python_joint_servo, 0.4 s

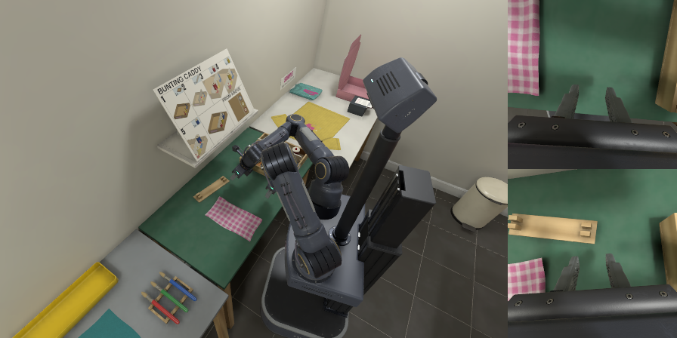R joints 50 76 81 119 -118 88 83, 496 -201 78, 48 -9 -87, -27 -96 -4, 40. L joints -47 54 18 107 -58 45 92, 302 -149 77, 27 -4 -96, -27 -96 -4, 40. Torso joints 470. Base. Camera 167 640 1065, 19 -67 -72, -96 -29 2
right.servo_j([0.877, 1.321, 1.414, 2.082, -2.058, 1.534, 1.453])
right.gripper.move(0.040)
left.servo_j([-0.826, 0.948, 0.311, 1.870, -1.020, 0.783, 1.603])
left.gripper.move(0.040)
torso.move(0.470)
base.move(0.000, 0.000, 0.000)

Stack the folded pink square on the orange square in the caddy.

right.servo_j([0.630, 1.428, 1.338, 1.967, -2.135, 1.572, 1.592])
left.servo_j([-0.669, 0.850, 0.260, 2.037, -1.066, 0.711, 1.516])
torso.move(0.469)
